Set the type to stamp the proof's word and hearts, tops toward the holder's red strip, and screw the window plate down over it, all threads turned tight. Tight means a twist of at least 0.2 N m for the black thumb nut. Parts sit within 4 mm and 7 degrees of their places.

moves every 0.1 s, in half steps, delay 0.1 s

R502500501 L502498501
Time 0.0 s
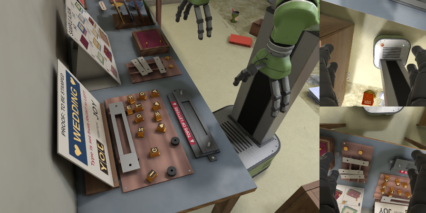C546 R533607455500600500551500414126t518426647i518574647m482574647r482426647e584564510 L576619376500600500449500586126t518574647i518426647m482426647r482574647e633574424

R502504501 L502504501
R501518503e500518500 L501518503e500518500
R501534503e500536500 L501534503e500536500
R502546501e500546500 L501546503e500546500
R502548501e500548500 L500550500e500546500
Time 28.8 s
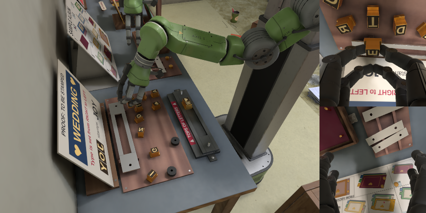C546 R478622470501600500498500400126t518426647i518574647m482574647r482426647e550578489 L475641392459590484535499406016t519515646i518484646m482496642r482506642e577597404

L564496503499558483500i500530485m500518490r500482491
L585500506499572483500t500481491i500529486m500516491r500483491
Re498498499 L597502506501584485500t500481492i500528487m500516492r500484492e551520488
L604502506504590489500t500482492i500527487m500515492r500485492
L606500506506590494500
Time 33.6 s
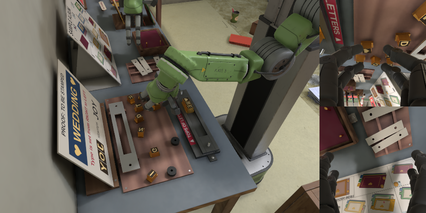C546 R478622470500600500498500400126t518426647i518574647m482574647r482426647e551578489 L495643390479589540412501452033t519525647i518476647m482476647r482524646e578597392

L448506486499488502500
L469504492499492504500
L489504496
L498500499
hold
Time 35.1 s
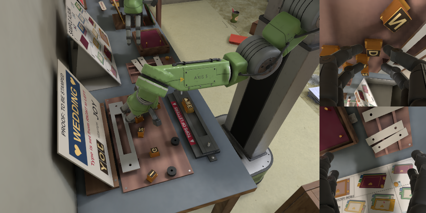C546 R478622470500600500498500400126t518426647i518574647m482574647r482426647e551578489 L484652387475589538416499446033t519525647i518476647m482476647r482524646e572596390

hold
Lt500494500i500505500m500505500r500495500
Lr500491500
Lt500494500i500505500m500505500r500496500
Lt500494500i500505500m500505500r500495500
Li500505500m500505500r500497500
Lt500494497i500510496m500508497r500491497
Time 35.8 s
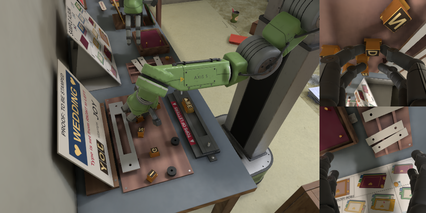C546 R478622470500600500498500400126t518426647i518574647m482574647r482426647e551578489 L484652387475589538416499446020t519517647i518481647m482482647r482517646e572596390

Lt500482491i500528487m500525488r500475488
Lt500473484i500539476m500534478r500465478
Lt500475487i500536480m500525485r500475485
L502496501m500522487r500478487
L502490501t500476488i500537479m500523487r500477487
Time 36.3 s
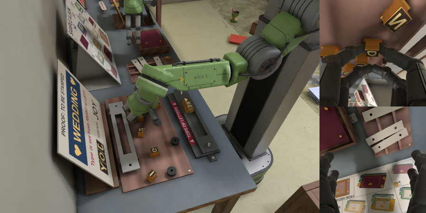C546 R478622470500600500498500400126t518426647i518574647m482574647r482426647e551578489 L484652387475589538416500446016t519515645i518483646m482494641r482504641e573596390

L502482501
L502470501
L502458501t500477489i500536480m500522487r500478487
L504456499501494496500t500478490i500535481m500521488r500479488
L508464501499486491500i500534482m500520489r500480488
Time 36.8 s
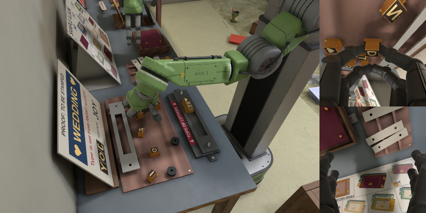C546 R478622470500600500498500400126t518426647i518574647m482574647r482426647e551578489 L484645387475589538416500445016t519515645i518483646m482494642r482504642e572595390

L516478501497472484500t500479490i500533483m500519489r500481489
L525490502496452475500t500480491i500532484m500518490r500483490
L534500501496432469500t500481492i500530485m500517491r500484491
L540502499493418466500m500516492r500485492
L547502497490410467500t500482492i500529486m500515492
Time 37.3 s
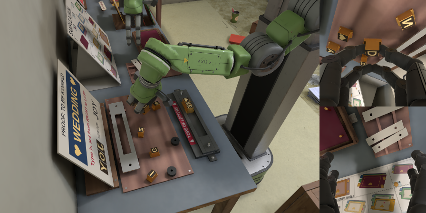C546 R478622470501600500498500400126t518426647i518574647m482574647r482426647e551578489 L490641386480595525449512415017t519515646i518483646m482494642r482504642e576595394

L549502498487406470500t500483493i500527487m500514493r500487493
L552504497485404476500t500484493i500526488m500512494r500488494
L554502495484404480500t500485494i500525489m500511495r500489495
L558500497480404485500i500524489m500510495r500490495
L559498499478404490500t500486494i500523490r500491495
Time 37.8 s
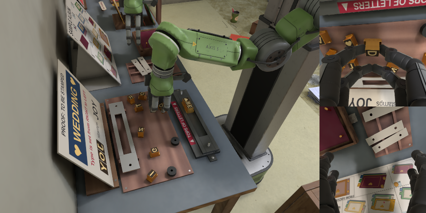C546 R478622470501600500498500400126t518426647i518574647m482574647r482426647e551578489 L503642385491600502527504404017t519515646i518483647m482494643r482505643e583595399

L561498500476404496500i500522491m500509496r500491496
L563496500472404501500t500487495i500521491m500508496r500492496
L566496504471406505500
L566498505469406511500
L563500507470412515500
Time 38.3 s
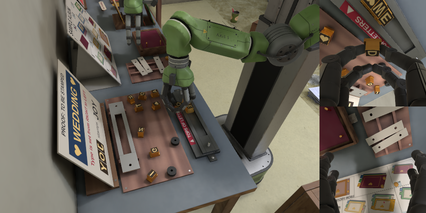C546 R478622470501600500498500400126t518426647i518574647m482574647r482426647e550578489 L522641384505596473595487471017t519516646i518483647m482494643r482505643e596593404

L556502509471424518500t500488495i500520492m500507497r500493497
L544504509476440515500
L530504506484460509500
L518502504492478506500
hold
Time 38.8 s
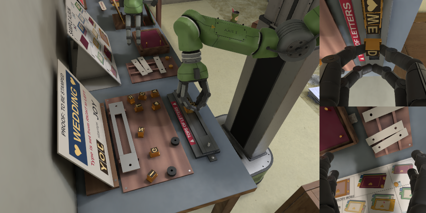C546 R478622470500600500498500400126t518426647i518574647m482574647r482426647e550578489 L533642386513589457596499528017t519516646i518483647m482493643r482505643e602591405

hold
hold
L500514500
L498528499500502500500
L499526502
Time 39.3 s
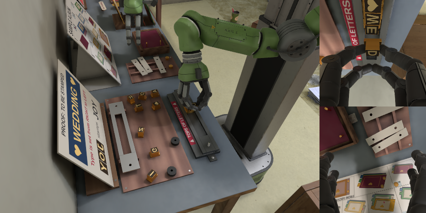C546 R478622470500600500498500400126t518426647i518574647m482574647r482426647e550578489 L534644386514589457596499529017t519516646i518483647m482493643r482505643e602592405

L501520504
L499514504
L499510504
L501506503
L506504502
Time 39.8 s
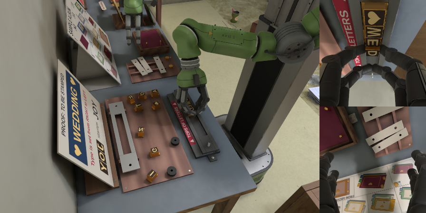C546 R478622470500600500498500400126t518426647i518574647m482574647r482426647e550578489 L533649387513589457596500529017t519516646i518483647m482493643r482505643e601593405

L504502501
L502502501
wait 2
L502502501t500491497i500514495m500505498r500495498
L502504501t500497499i500505498m500502499r500498499
Lt500501500i500499500m500499500r500501500
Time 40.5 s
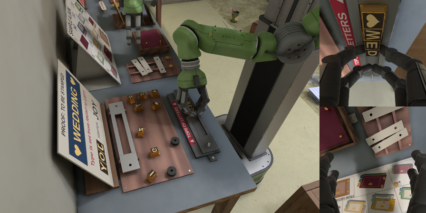C546 R478622470500600500498500400126t518426647i518574647m482574647r482426647e550578489 L533650387513589457596500529017t519516646i518483647m482493643r482505643e601594405

Lm500499500r500501500
Lt500502500i500498500m500498500r500502500
L503502499t500503500i500497500m500498500r500502500
L503488499t500506500i500493500m500492501r500508501
L500474500t500509500i500490501m500488502r500513502
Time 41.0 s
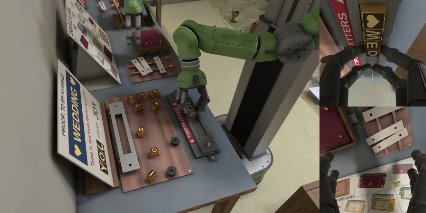C546 R478622470500600500498500400126t518426647i518574647m482574647r482426647e550578489 L533650387513589457596499529022t518519646i518481646m482490643r482508643e602593405

L491464508500504500500t500505500i500494500m500489502r500513502
L478462514500508500500t500501500i500499500m500492502r500509502
L454472522500514500500i500502500m500495501r500505501
L432484532502520501500m500497501r500503501
L414492542502524501500
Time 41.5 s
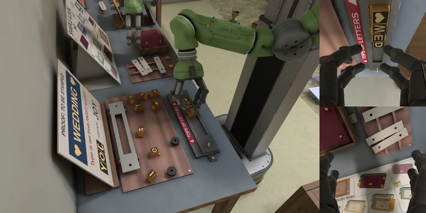C546 R479622470500600500498500400126t518426647i518574647m482574647r482426647e550578489 L525642390510589456598499521033t518524646i518475646m482477646r482522646e594591407

L403498549502528501500
L398502552499530502500
L400504551499530502500
L411506546499528502500
L423508539499526504500
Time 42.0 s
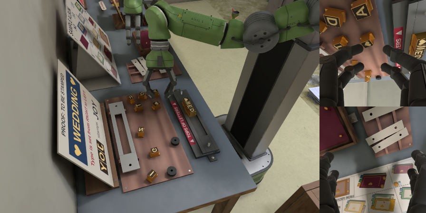C546 R478622470500600500498500400126t518426647i518574647m482574647r482426647e551578489 L498642403499589455600499495032t518524646i518476647m482476646r482523646e572587414

L448508529501518504500
L469506517501512503500
L487504506
hold
hold
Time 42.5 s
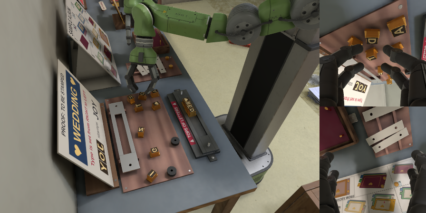C546 R478622470500600500498500400126t518426647i518574647m482574647r482426647e551578489 L487644409493589455599500483032t518524646i518476647m482476646r482523646e566585417

hold
L501514496
L502530494
L502532494
L501524496
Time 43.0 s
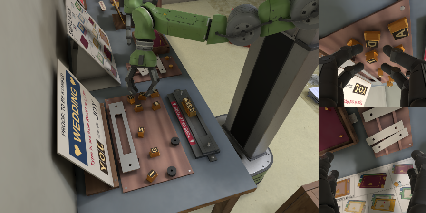C546 R478622470500600500498500400126t518426647i518574647m482574647r482426647e551578489 L487649408493589455599500483032t518524646i518476647m482476646r482523646e566586416

L503514499
hold
hold
hold
Lt500495500i500505500m500505500r500495500
Lt500490500
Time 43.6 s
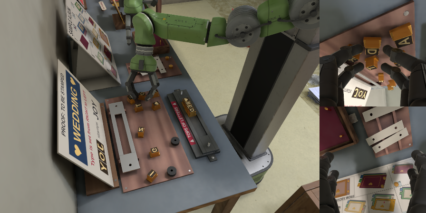C546 R478622470500600500498500400126t518426647i518574647m482574647r482426647e551578489 L487651408492589455599500483032t518524646i518476647m482477646r482523646e566587416

Lt500496500i500505500m500505500r500495500
Lt500495500i500505500m500505500r500495500
Lt500501500i500501500m500505500r500495500
Lt500487495i500518493m500517493r500483493
Lt500475488i500535481m500532482r500468482
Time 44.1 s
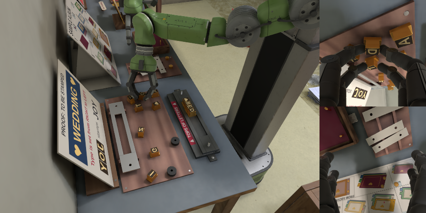C546 R478622470500600500498500400126t518426647i518574647m482574647r482426647e551578489 L487651408492589455599500483020t518517647i518481647m482485646r482515646e566587416

Lt500468482i500543472m500537474r500463474
Lt500472484i500540475m500527482r500473482
Lt500473486i500539478m500525485r500475485
L502490501t500475487i500537480m500523487r500477487
L503480499t500476488i500535481m500522488r500479488
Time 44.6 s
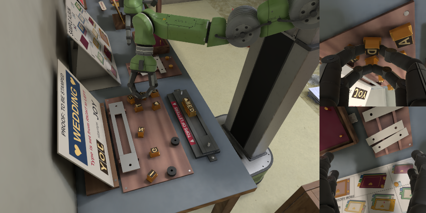C546 R478622470500600500498500400126t518426647i518574647m482574647r482426647e551578489 L487651408493589455599500483016t518514646i518483646m482495642r482505641e566586416

L503470499t500477489i500534483m500520489r500480489
L503458499t500478490i500532484m500519490r500481490
L507456498500498500500t500479490i500531484m500517490r500483490
L515464493500496500500t500480491i500529486m500516491r500484491
L532476481500492500500t500482492i500527488m500514493r500486493e520510490
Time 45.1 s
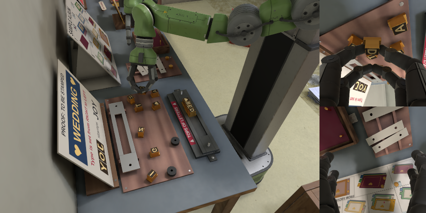C546 R478622470501600500498500400126t518426647i518574647m482574647r482426647e551578489 L488642407493589455599500484016t518514646i518483646m482495642r482505642e568585416

L553490469500486500500t500483493i500526489m500513494r500488494e536520483
L570498461502480501500i500525489m500512494
L581498454503476499500t500484493i500523490m500511495r500489495
L587498449501476498500t500485494i500522491m500509496r500491496
L589500450499474497500t500486494i500520492m500508496r500493496
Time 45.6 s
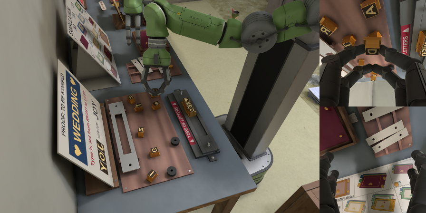C546 R478622470501600500498500400126t518426647i518574647m482574647r482426647e550578489 L504640398499590456600501500017t518515646i518483646m482494643r482505643e582590410

L589502450499474497500t500487495i500519493m500506497r500494497
L588502452498474499500t500488495i500517493m500505497r500495497
L583504454498476499500i500517494m500505498r500495498
L576506458498478499500t500489496m500505498
L560506468498482499500t500488495i500518493
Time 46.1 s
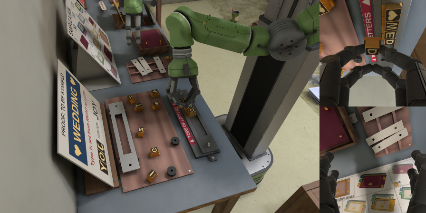C546 R478622470501600500498500400126t518426647i518574647m482574647r482426647e550578489 L528641386509590457598501522017t518515647i518482647m482494643r482506643e600591405

L539504479499488497500
L521502488499494497500
Li500517494
hold
hold
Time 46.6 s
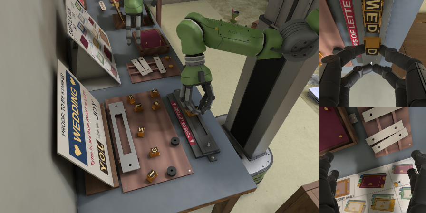C546 R478622470500600500498500400126t518426647i518574647m482574647r482426647e550578489 L535642381514589457595500530017t518515647i518482647m482494643r482506643e604591405

L504498501
Lt500489496i500516494m500504498r500496498
hold
L500508500
L500522500502500501500
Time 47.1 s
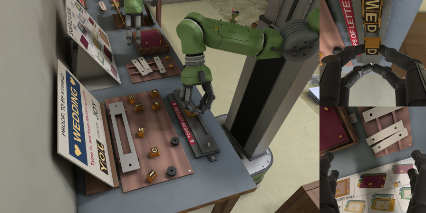C546 R478622470500600500498500400126t518426647i518574647m482574647r482426647e550578489 L535642382514589457596500530017t518515647i518482647m482494643r482506643e604591405

L500526500
L499522502
L501516504t500490496i500515495m500503499r500497499
L501512503
L501508503i500514495
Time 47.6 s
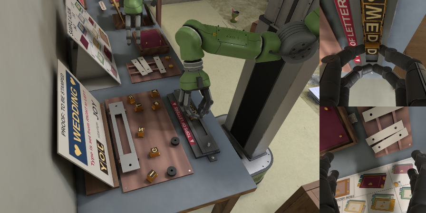C546 R478622470500600500498500400126t518426647i518574647m482574647r482426647e550578489 L535648382514589457596500530017t518515647i518482647m482494643r482506643e603593405

L504504501m500502499
L504502501t500491496r500498499
L502504501
hold
Lt500490496i500516494m500504498r500496498
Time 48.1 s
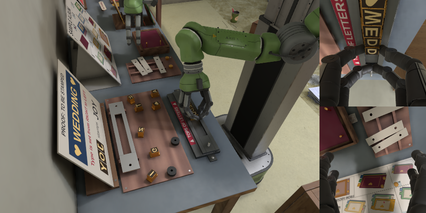C546 R478622470500600500498500400126t518426647i518574647m482574647r482426647e550578489 L535650382514589457596500530018t518515647i518482647m482493643r482507643e603593405

Lt500488495i500517493m500505497r500494497
Li500518493m500506497
Li500519493m500506497r500494497
L502500501t500494498i500510497m500503499r500497499
Lt500501500i500500501m500500501r500500501
L502500501i500499500m500499500r500501500
Lt500501500i500498500m500498500r500502500
Lt500502499i500498499m500498499r500502499
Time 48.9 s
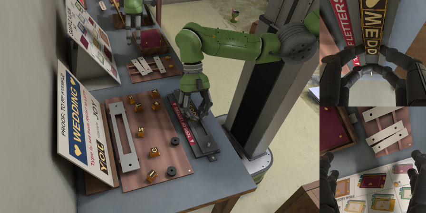C546 R478622470500600500498500400126t518426647i518574647m482574647r482426647e550578489 L535650382513589457596500530021t518517647i518480647m482492643r482508643e603593405

Lt500503500i500497500m500497500r500503500
L502492501t500507500i500493500m500489502r500511502
L502478501t500505500i500494500m500488503r500512503
L498468495i500497500m500489503r500511503
L493466483502496501500t500501500i500501500m500493502r500507502
